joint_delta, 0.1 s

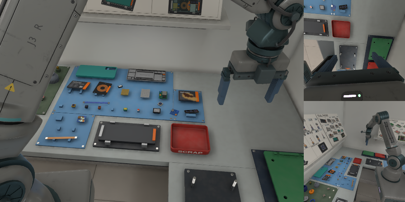R joints 45 33 -32 90 19 62 -82, 266 -502 264, 0 0 -100, 0 -100 0, 110. Torso joints 572. Base. Camera -168 -222 666, 73 -9 -67, -10 -99 3

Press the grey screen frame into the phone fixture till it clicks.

R501499500501500500498500 B549500501
